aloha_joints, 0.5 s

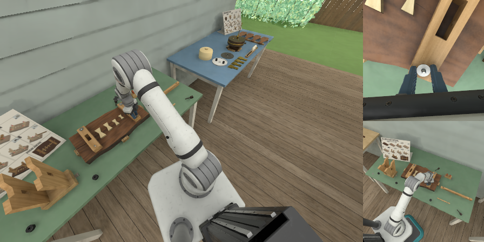R joints -16 49 91 0 41 -36, 634 165 84, 1 0 -100, 79 -61 0, 25. Torso joints 535. Base. Camera -11 117 777, 52 -27 -81, -46 -89 0
[-0.281, 0.847, 1.580, -0.003, 0.709, -0.629, 0.22, 0.535, 0.000, 0.000, 0.000]

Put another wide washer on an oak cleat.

[-0.281, 0.847, 1.581, -0.006, 0.707, -0.626, 0.33, 0.535, 0.000, 0.000, 0.000]
